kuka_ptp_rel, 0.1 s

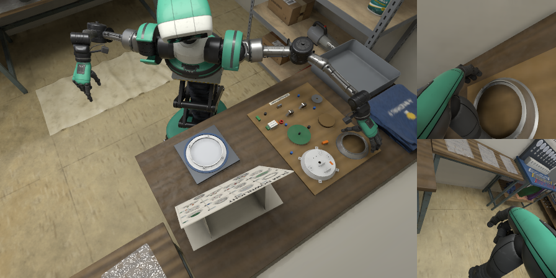R joints 122 105 -69 129 -85 87 -155, 398 -382 1013, 0 0 -100, 100 1 0, 55, tips 15 -1 125, 15 94 125, 6 43 74, -10 40 66, -22 39 60. L joints 66 101 -60 60 90 -50 19, 379 821 854, 0 0 -100, -58 -81 0, 96, tips 15 27 114, 21 -120 115, 4 -121 116, -12 -121 112, -28 -117 92. Torso joints 134. Base. Camera 1045 279 1870, -49 -11 -87, -17 98 -3

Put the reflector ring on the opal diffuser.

R: GRIP(54.5)
L: PTP_REL {A1 -0.13, A2 -0.04, A3 -0.37, A4 0.11, A5 0.13, A6 0.43, A7 0.20}
